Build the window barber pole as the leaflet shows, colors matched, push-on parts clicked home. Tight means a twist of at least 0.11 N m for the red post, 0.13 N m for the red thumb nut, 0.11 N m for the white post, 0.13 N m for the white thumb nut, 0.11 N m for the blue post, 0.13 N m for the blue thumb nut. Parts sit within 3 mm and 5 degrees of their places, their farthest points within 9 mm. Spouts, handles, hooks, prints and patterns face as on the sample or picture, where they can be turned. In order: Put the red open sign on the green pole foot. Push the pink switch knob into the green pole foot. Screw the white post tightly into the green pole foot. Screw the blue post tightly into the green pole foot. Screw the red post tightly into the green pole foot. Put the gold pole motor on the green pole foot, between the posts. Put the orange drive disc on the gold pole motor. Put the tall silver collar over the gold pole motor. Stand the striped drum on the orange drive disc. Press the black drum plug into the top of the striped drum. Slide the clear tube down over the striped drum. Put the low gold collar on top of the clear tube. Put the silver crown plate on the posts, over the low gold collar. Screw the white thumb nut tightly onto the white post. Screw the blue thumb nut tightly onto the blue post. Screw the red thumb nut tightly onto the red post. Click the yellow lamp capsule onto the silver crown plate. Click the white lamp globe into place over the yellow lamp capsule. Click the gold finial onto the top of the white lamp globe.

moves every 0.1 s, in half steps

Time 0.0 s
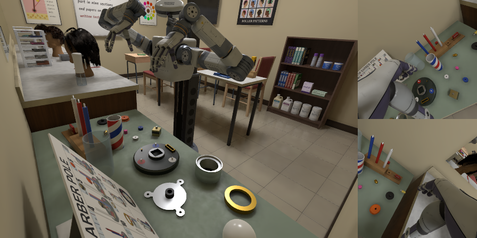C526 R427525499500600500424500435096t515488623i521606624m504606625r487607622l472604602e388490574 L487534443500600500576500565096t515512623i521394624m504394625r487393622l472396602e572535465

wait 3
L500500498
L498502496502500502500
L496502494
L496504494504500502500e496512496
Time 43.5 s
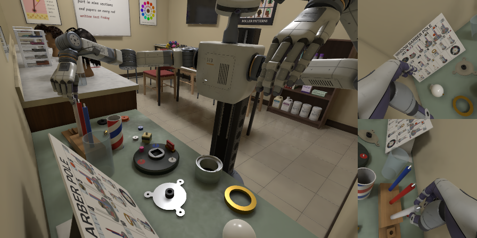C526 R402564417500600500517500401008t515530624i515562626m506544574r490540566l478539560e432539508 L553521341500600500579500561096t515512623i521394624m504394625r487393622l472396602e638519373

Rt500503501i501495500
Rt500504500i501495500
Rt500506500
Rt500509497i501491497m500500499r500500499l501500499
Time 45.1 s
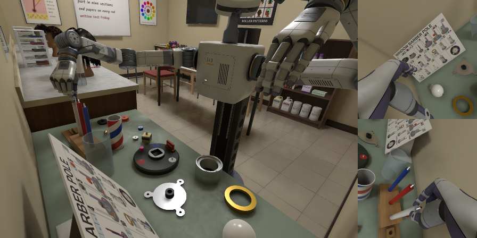C526 R402562417500600500517500401002t515533624i516557626m507544564r490541557l479540552e432538508 L553521341500600500579500561096t515512623i521394624m504394625r487393622l472396602e638519373

R508474502m500501499r499501499l500501499
R516470506
R524466511
R532466513r500502499
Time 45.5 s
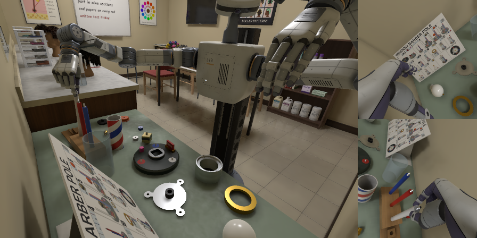C526 R406556418500600500517500401003t515533624i516557626m507545563r490542556l478541551e432536509 L553521341500600500579500561096t515512623i521394624m504394625r487393622l472396602e638519373

R546470515
R559476522e495492538
R575482526
R581486530
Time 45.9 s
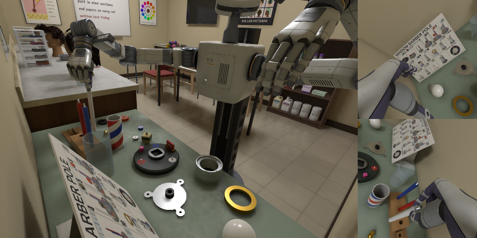C526 R418552422500600500517500401003t515533624i516557626m507545563r490543556l478541551e431535517 L553521341500600500579500561096t515512623i521394624m504394625r487393622l472396602e638519373

R591490531
R597494531
R601498527
R605500521
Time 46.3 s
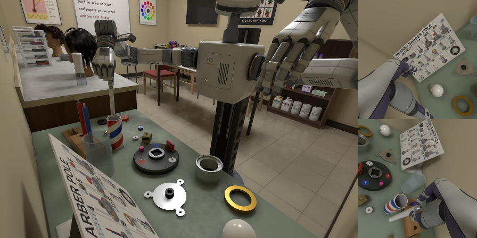C526 R436551428499600500516500401003t515533624i516557626m507545563r490543556l478541551e431536525 L553521341500600500579500561096t515512623i521394624m504394625r487393622l472396602e638519373

R604500511e500494510
R604500501
R598500487
R597500475
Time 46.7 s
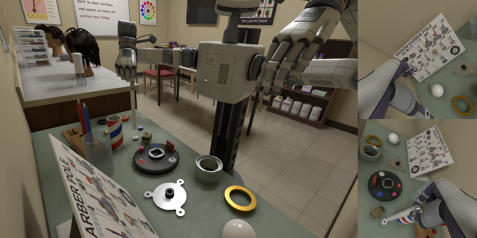C526 R459551427500600500516500401003t515533624i516557626m507545563r490543556l478541551e431535524 L553521341500600500579500561096t515512623i521394624m504394625r487393622l472396602e638519373

R593500459t505527489
R588500446
R584500436
R580500428e515486404
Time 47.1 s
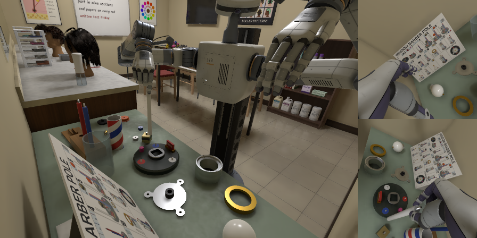C526 R477551416500600500517500401003t515533624i516557626m507545563r490543556l478541551e432534508 L553521341500600500579500561096t515512623i521394624m504394625r487393622l472396602e638519373

R574502424e523482407
R570502424
R564506430
R556508436
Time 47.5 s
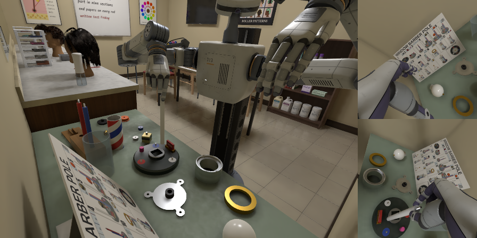C526 R490552401500600501517501401003t515533624i516557626m507545563r490543556l478541551e437531489 L553521341500600500579500561096t515512623i521394624m504394625r487393622l472396602e638519373

R550510443
R541510451
R533510463
R523512473
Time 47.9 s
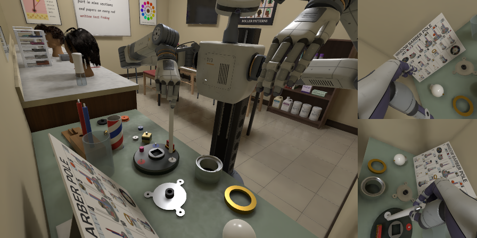C526 R498554392500600500517500401003t515533624i516557626m507545563r490543556l478541551e443531478 L553521341500600500579500561096t515512623i521394624m504394625r487393622l472396602e638519373

R514512482
R508508488
R506504494
R502502498
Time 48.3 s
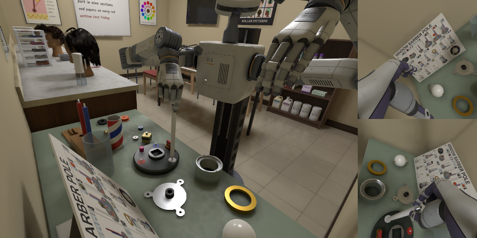C526 R500556390500600500517500401003t515533624i516557626m507545563r490543556l478541551e445532475 L553521341500600500579500561096t515512623i521394624m504394625r487393622l472396602e638519373

R500502500
hold
hold
hold
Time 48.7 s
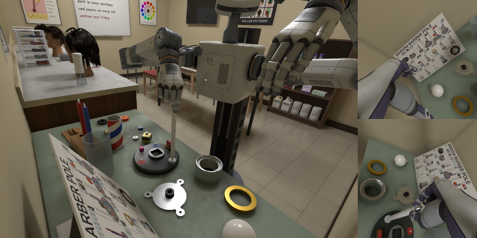C526 R500556390500600500517500401003t515533624i516557626m507545563r490543556l478541551e445532475 L553521341500600500579500561096t515512623i521394624m504394625r487393622l472396602e638519373

hold
R500500500
hold
hold
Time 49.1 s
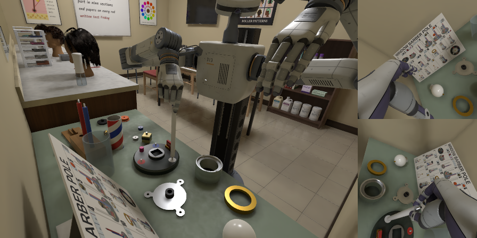C526 R500556390500600500517500401003t515533624i516557626m507545563r490543556l478541551e445533475 L553521341500600500579500561096t515512623i521394624m504394625r487393622l472396602e638519373

R502502500
R502502498
R502502498
hold
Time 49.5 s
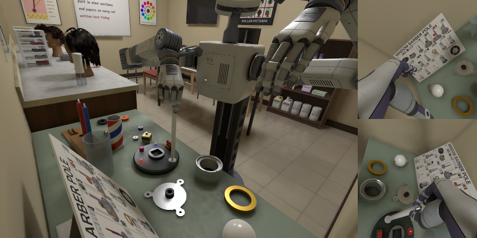C526 R500557389500600500517500401003t515533624i516557626m507545563r490543556l478541551e445533475 L553521341500600500579500561096t515512623i521394624m504394625r487393622l472396602e638519373

hold
hold
hold
R500506500
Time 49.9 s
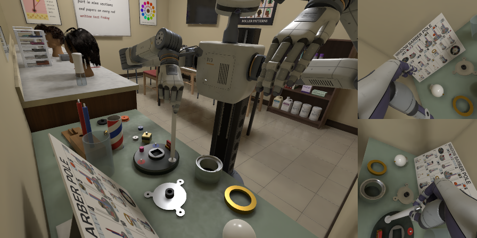C526 R500557389500600500517500401003t515533624i516557626m507545563r490543556l478541551e445533474 L553521341500600500579500561096t515512623i521394624m504394625r487393622l472396602e638519373

R500512500
R498514500
R498512500
R500510500
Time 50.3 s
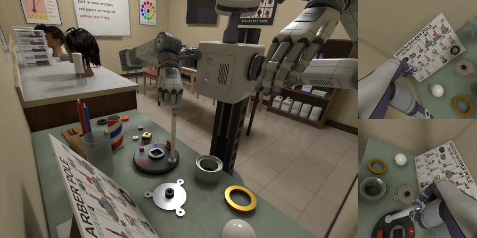C526 R500560389500600500517500401003t515533624i516557626m507545563r490543556l478541551e445534475 L553521341500600500579500561096t515512623i521394624m504394625r487393622l472396602e638519373

R500510500
hold
R500506498
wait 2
Rt501509497i502491496m500500501r500500501l500500501
Rt500496500i500504500m500500502r500499502l500499502
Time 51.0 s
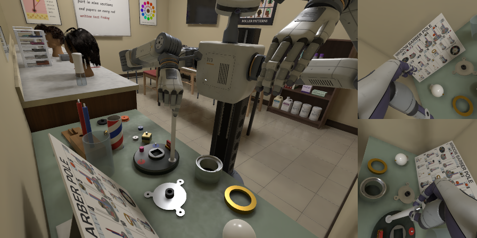C526 R500560390500600500517500401004t516532624i516557625m507545563r490543556l478541551e445535475 L553521342500600500579500561096t515512623i521394624m504394625r487393622l472396602e638519373

Rt499496500i501505500m500500503r500499502
Rt495498500i505503500m500500503r500499502l501499502
Rt491502500i509499500r500500502
Rt489505500i510495500m500500502l501500502
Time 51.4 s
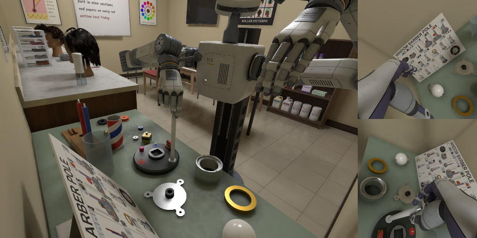C526 R500561389500600500517500401009t511529625i522560625m507545567r490542559l478540554e445535475 L553521341500600500579500561096t515512623i521394624m504394625r487393622l472396602e638519373

Rt492507500i506494500r500500501
Rt501510499i500491498r500500501
Rt509514498i494486496m500500501r500500501l500500501
Rt514517497i493483494
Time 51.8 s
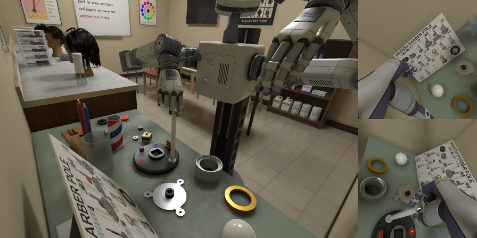C526 R500561389500600500517500401000t505535625i526552624m507545568r490542560l479540555e445535475 L553521341500600500579500561096t515512623i521394624m504394625r487393622l472396602e638519373

Rt516512498i495489496m500500501r500500501
Rt515512497i494489495
Rt514513496i493488493
Rt514515495i495487493m500500501
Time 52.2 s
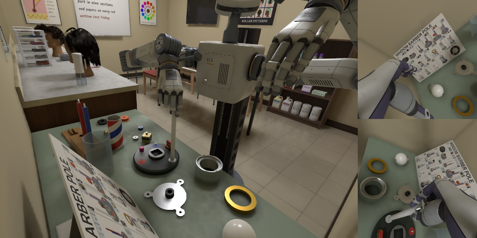C526 R500561389500600500517500401001t509533625i522553626m507545569r490542561l478540556e445535475 L553521341500600500579500561096t515512623i521394624m504394625r487393622l472396602e638519373

Rt513518494i497486493
Rt513519493
Rt511521493i499484493l500500501
hold
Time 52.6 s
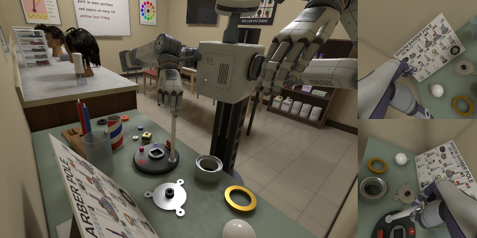C526 R500561389500600500517500401004t514531625i519555626m507545570r490542561l478540556e445535475 L553521341500600500579500561096t515512623i521394624m504394625r487393622l472396602e638519373

hold
Rt502501499i497502500
Rt502498499i496505500
Rt502497499i497505500
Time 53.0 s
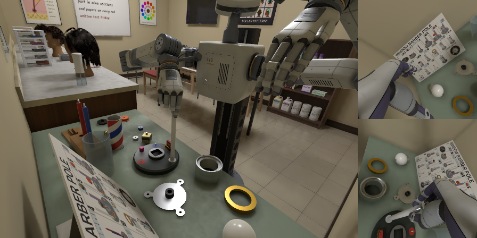C526 R500561389500600500517500401007t515530625i516558626m507545570r490542561l478540556e445535475 L553521341500600500579500561096t515512623i521394624m504394625r487393622l472396602e638519373

Rt498498500i502503500
Rt492501500i508500500
Rt488504500i511497500
Rt489506500i510495500
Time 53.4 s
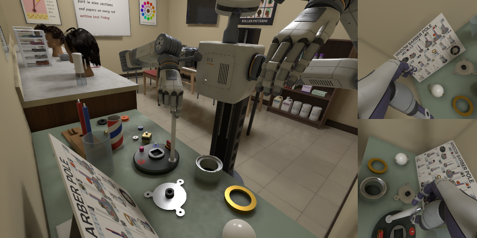C526 R500561389500600500517500401009t511529625i521560626m507545570r490542561l478540556e445535475 L553521341500600500579500561096t515512623i521394624m504394625r487393622l472396602e638519373

Rt497508500i503493499
Rt506513499i496488497
Rt513517497i492483494
Rt516512497i494488495
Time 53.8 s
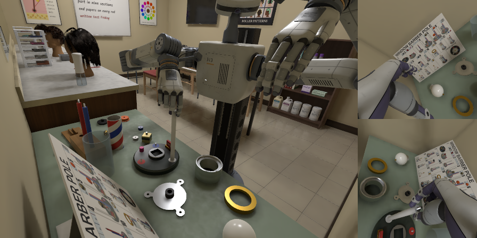C526 R500561390500600500517500401000t505535625i524552625m507545570r490542561l478540556e445535475 L553521341500600500579500561096t515512623i521394624m504394625r487393622l472396602e638519373

Rt515512497i496489495
Rt515513496
Rt514516495
Rt513518494i497486493
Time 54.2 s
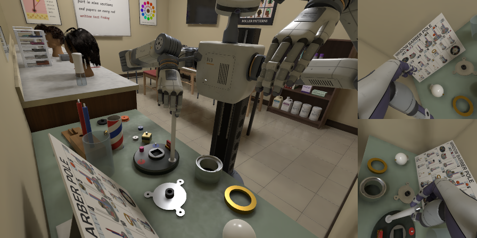C526 R500561389500600500517500401002t510532625i523554626m507545570r490542561l478540556e445535475 L553521341500600500579500561096t515512623i521394624m504394625r487393622l472396602e638519373

Ri496485493
Rt511519493
Rt511521493
Rt509522492
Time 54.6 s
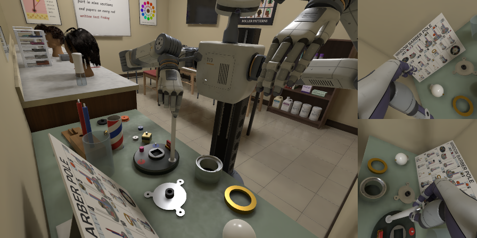C526 R500561389500600500517500401005t515531625i516556625m507545570r490542561l478540556e445535475 L553521341500600500579500561096t515512623i521394624m504394625r487393622l472396602e638519373

Rt502502499i500501500
Rt501499499i500504500
Rt500497499i499505500
Rt498498499i501503499
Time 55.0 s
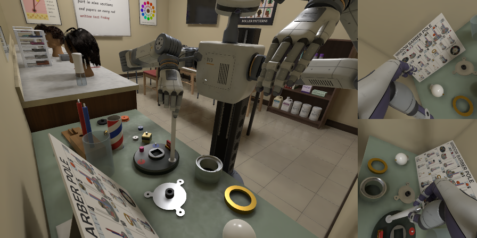C526 R500561389500600500517500401008t517529625i516559626m507545570r490542561l478540556e445535475 L553521341500600500579500561096t515512623i521394624m504394625r487393622l472396602e638519373

Rt493500500i505501500
Rt489503500i510498500
Rt489506500i511495500
Rt494507500i507494500
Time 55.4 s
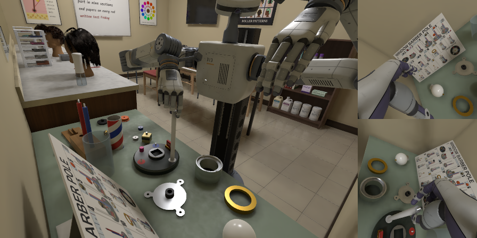C526 R500561389500600500517500401006t506531625i525559626m507545570r490542561l478540556e445535475 L553521341500600500579500561096t515512623i521394624m504394625r487393622l472396602e638519373

Rt503511499i499490498
Rt510515498i493485495
Rt514517496i493483493
Rt515512498i495489496
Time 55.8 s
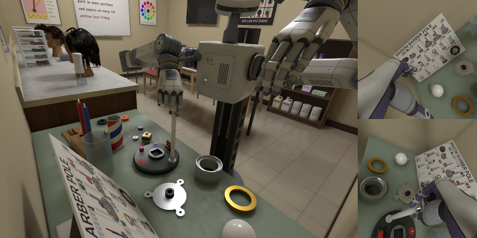C526 R500561390500600500517500401000t506535625i526551625m507545570r490542561l478540556e445535475 L553521341500600500579500561096t515512623i521394624m504394625r487393622l472396602e638519373

Rt515512497i494489495
Rt514513496i492488494
Rt513516495i495487493
Rt513519494
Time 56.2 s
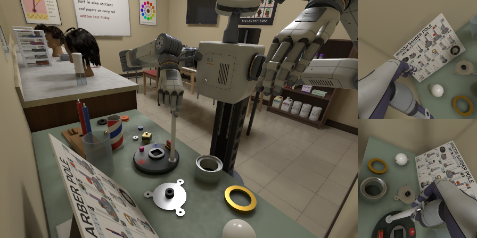C526 R501561389500600500517500401004t512530626i517555626m507545570r490542561l478540556e445535475 L553521341500600500579500561096t515512623i521394624m504394625r487393622l472396602e638519373

Rt510521493i502486494
Rt508521492i501484493
Rt506521492i501482493
hold
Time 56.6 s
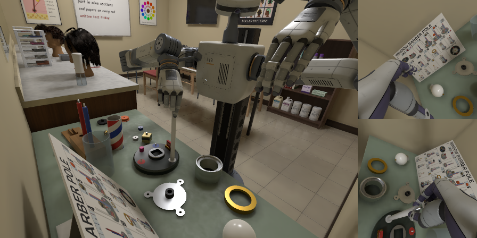C526 R500561389500600500517500401004t518532625i516556626m507545570r490542561l478540556e445535475 L553521341500600500579500561096t515512623i521394624m504394625r487393622l472396602e638519373

Rt499500499i500502500
Rt499497499i500505500
Rt498497499
Rt494498500i503503500
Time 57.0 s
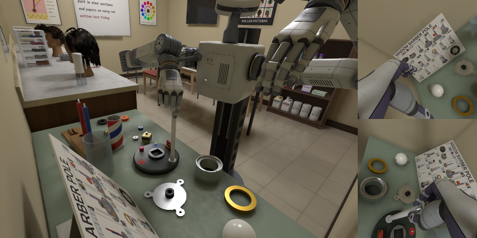C526 R500561389500600500517500401008t517529624i516560626m507545570r490542561l478540556e445535475 L553521341500600500579500561096t515512623i521394624m504394625r487393622l472396602e638519373

Rt490501500i508499500
Rt488505500i511496500
Rt491507500i509494500
Rt499509500i502492499
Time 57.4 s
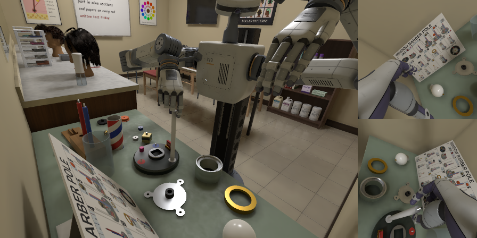C526 R500561389500600500517500401004t505532625i527557626m507545570r490542561l478540556e445535475 L553521341500600500579500561096t515512623i521394624m504394625r487393622l472396602e638519373

Rt508513498i495487496
Rt513517496i492483493
Rt516512498i495488496
Rt515512498i496489496
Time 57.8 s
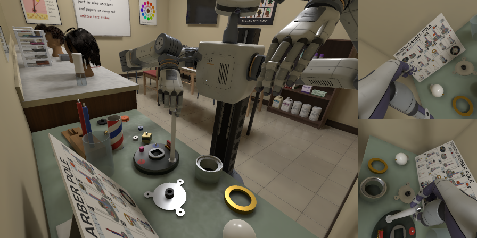C526 R500561390500600500517500401000t506534625i523553626m507545570r490542561l478540556e445535475 L553521341500600500579500561096t515512623i521394624m504394625r487393622l472396602e638519373

Rt515514497i497489495
Rt514516495i496487493
Rt513517494
Rt512519493i498484492
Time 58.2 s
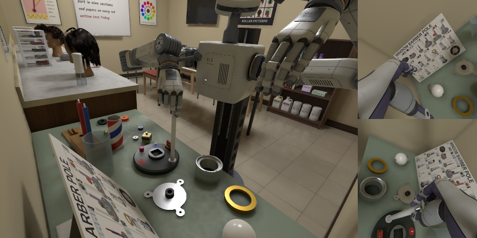C526 R500561389500600500517500401003t511532626i521555626m507545570r490542561l478540556e445535475 L553521341500600500579500561096t515512623i521394624m504394625r487393622l472396602e638519373

Rt511520493
Rt510521493
Ri496483493
R504500500t504500499i492503500
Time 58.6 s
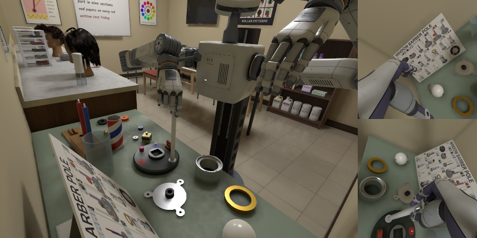C526 R500561389500600500517500401003t512532625i521555626m507545570r490542561l478540556e445535475 L553521341500600500579500561096t515512623i521394624m504394625r487393622l472396602e638519373

Rt504497499i494505500
Rt502497499i499505500
Rt499498500i502503500
Rt493501500i507501500
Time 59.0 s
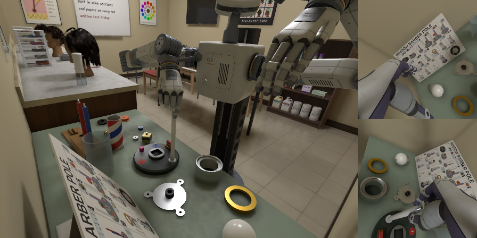C526 R500561389500600500517500401010t516528624i516560626m507545570r490542561l478540556e445535475 L553521341500600500579500561096t515512623i521394624m504394625r487393622l472396602e638519373

Rt489504500i511497500
Rt488506500i510495500
Rt495508499i505493499
Rt505512499i498489497
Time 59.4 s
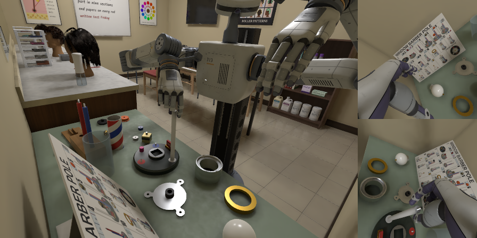C526 R500561389500600500517500401002t503533625i528556626m507545570r490542561l478540556e445535475 L553521341500600500579500561096t515512623i521394624m504394625r487393622l472396602e638519373

Rt512516497i493484494
Rt514517496i493484494
Rt515511498i494489496
Rt515512497i494488495
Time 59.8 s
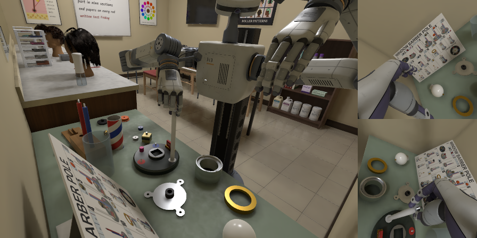C526 R500561389500600500517500401000t506536625i526550625m507545570r490542561l478540556e445535475 L553521341500600500579500561096t515512623i521394624m504394625r487393622l472396602e638519373

Rt515513496i494488493
Rt514516495i496487493
Rt513518494i496486493
Rt513519493
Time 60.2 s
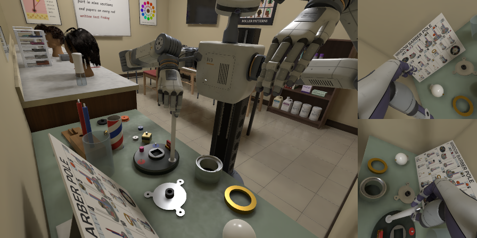C526 R500561389500600500517500401004t511531625i519555625m507545570r490542561l478540556e445535475 L553521341500600500579500561096t515512623i521394624m504394625r487393622l472396602e638519373

Rt511521492
hold
hold
Rt500500499i500503500
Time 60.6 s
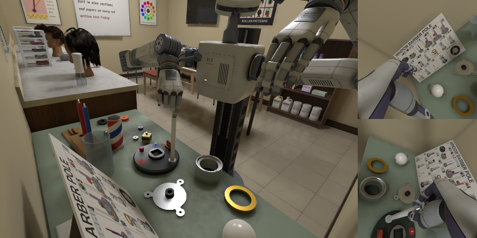C526 R500561389500600500517500401004t518531625i516556626m507545570r490542561l478540556e445535475 L553521341500600500579500561096t515512623i521394624m504394625r487393622l472396602e638519373

Rt499497499i499505500
Rt498497500i501505500
Rt494499500i505502500
Rt489502500i509499500
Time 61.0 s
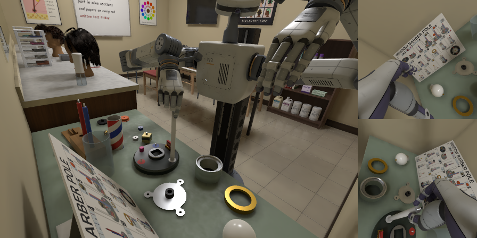C526 R500561389500600500517500401010t515528625i517561626m507545570r490542561l478540556e445535475 L553521341500600500579500561096t515512623i521394624m504394625r487393622l472396602e638519373

Rt488505500i511495500
Rt492507500i507494500
Rt501510499i501491498
Rt509514498i494486496
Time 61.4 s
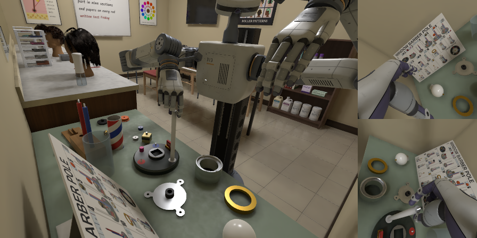C526 R500561389500600500517500401001t504534625i527554625m507545570r490542561l478540556e445535475 L553521341500600500579500561096t515512623i521394624m504394625r487393622l472396602e638519373

Rt513517496i492483493
Rt515512498i494488496
Rt515513497i497489495
Rt515515496i500489495
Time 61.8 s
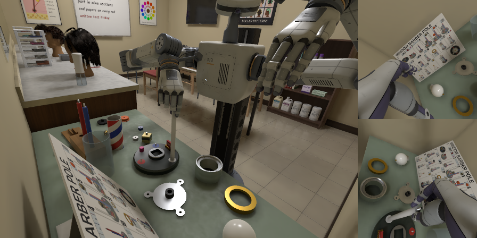C526 R500561389500600500517500401002t509532626i522554626m507545570r490542561l478540556e445535475 L553521341500600500579500561096t515512623i521394624m504394625r487393622l472396602e638519373

Rt513517495i498487494
Rt512518494i497485493
Rt511519493
Rt510520492
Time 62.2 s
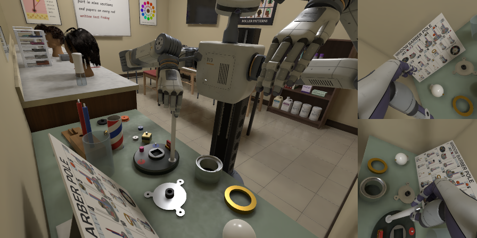C526 R500561389500600500517500401004t512531625i520555626m507545570r490542561l478540556e445535475 L553521341500600500579500561096t515512623i521394624m504394625r487393622l472396602e638519373

Rt509521492i499483492
hold
Rt503501500i497502500
Rt502498499i500505500
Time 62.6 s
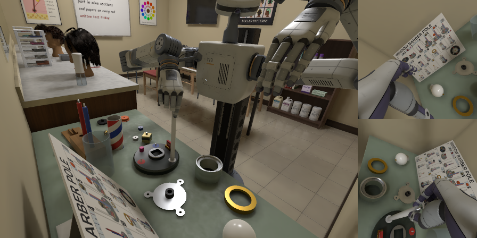C526 R500561389500600500517500401005t516531625i516556626m507545570r490542561l478540556e445535475 L553521341500600500579500561096t515512623i521394624m504394625r487393622l472396602e638519373

Rt500497499
Rt497498499i503503499
Rt491501500i507500500
Rt488504500i510497500
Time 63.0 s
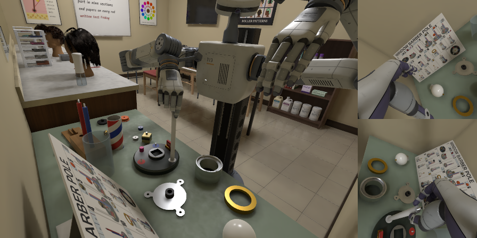C526 R500561389500600500517500401010t513528624i519560625m507545570r490542561l478540556e445535475 L553521341500600500579500561096t515512623i521394624m504394625r487393622l472396602e638519373

Rt490506500i510495500
Rt497508500i503493499
Rt506512499i496488497
Rt513517497i493483494
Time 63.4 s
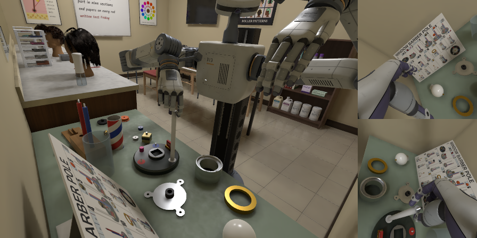C526 R500561389500600500517500401000t505535625i526553624m507545570r490542561l478540556e445535475 L553521341500600500579500561096t515512623i521394624m504394625r487393622l472396602e638519373

Rt516512498i495488496
hold
Rt514513497i494488495
Rt514515495i495487493
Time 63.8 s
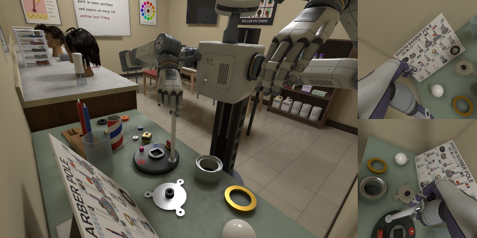C526 R500561389500600500517500401001t509533626i524553626m507545570r490542561l478540556e445535475 L553521341500600500579500561096t515512623i521394624m504394625r487393622l472396602e638519373

Rt513517494
Rt512519493
Ri497485493
Rt511520493i497484493
